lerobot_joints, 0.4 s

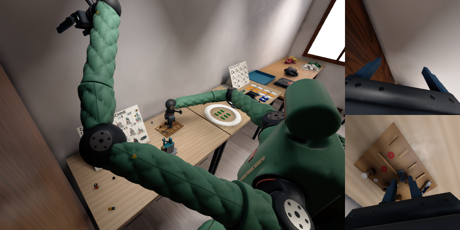R joints 66 60 -78 102 -105 84 -6, 754 -388 42, 0 -1 -100, -75 66 0, 30. L joints 109 18 -67 71 42 -90 37, 1008 76 788, 87 18 -47, 7 -97 -24, 110. Torso joints 747. Base. Camera 297 570 950, 33 -73 -60, -89 -46 6
{"right_j1.pos": 65.6, "right_j2.pos": 59.6, "right_j3.pos": -77.5, "right_j4.pos": 102.5, "right_j5.pos": -104.5, "right_j6.pos": 84.0, "right_j7.pos": -6.1, "right_grip.pos": 27, "left_j1.pos": 108.7, "left_j2.pos": 18.4, "left_j3.pos": -66.7, "left_j4.pos": 70.7, "left_j5.pos": 42.3, "left_j6.pos": -89.6, "left_j7.pos": 37.0, "left_grip.pos": 100, "t1.pos": 747.4, "forward.pos": 0.0, "left.pos": 0.0, "turn_left.pos": 0.0}

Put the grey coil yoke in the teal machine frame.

{"right_j1.pos": 64.5, "right_j2.pos": 59.3, "right_j3.pos": -77.7, "right_j4.pos": 101.7, "right_j5.pos": -105.0, "right_j6.pos": 82.5, "right_j7.pos": -6.0, "right_grip.pos": 27, "left_j1.pos": 108.7, "left_j2.pos": 18.4, "left_j3.pos": -66.7, "left_j4.pos": 70.7, "left_j5.pos": 42.2, "left_j6.pos": -89.6, "left_j7.pos": 37.0, "left_grip.pos": 100, "t1.pos": 747.4, "forward.pos": 0.1, "left.pos": 0.2, "turn_left.pos": 0.0}
